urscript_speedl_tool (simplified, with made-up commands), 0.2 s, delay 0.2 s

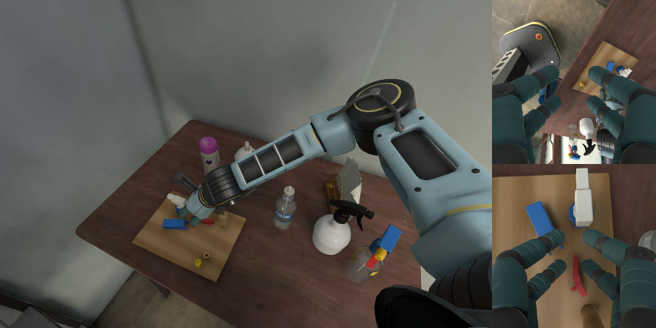R -150 568 354, -48 84 26, 43 -3 90, 17, tips 18 -16 131, 19 16 131, -19 16 131, -19 -16 131. L -384 282 138, 15 98 9, -7 -9 99, 28, tips 18 22 131, 19 -22 131, -19 -22 131, -19 22 131. Base. Head -23 47. Camera 638, 0 73 68, 100 0 0

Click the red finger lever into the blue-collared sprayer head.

right: speedl(in_tool([-0.028, 0.001, 0.041, 0.00, 0.00, 0.00]), a=5)
right: rq_move(216)
right: set_thumb([0.000, 0.000, 0.000])
right: set_index([0.000, 0.000, 0.000])
right: set_middle([0.000, 0.000, 0.000])
right: set_ring([0.000, 0.000, 0.000])
left: speedl(in_tool([0.000, 0.000, 0.000, 0.00, 0.00, 0.00]), a=5)
left: rq_move(192)
left: set_thumb([0.000, 0.000, 0.000])
left: set_index([0.000, 0.000, 0.000])
left: set_middle([0.000, 0.000, 0.000])
left: set_ring([0.000, 0.000, 0.000])
set_base([0.000, 0.000, 0.00])
set_head([0.00, 0.00])
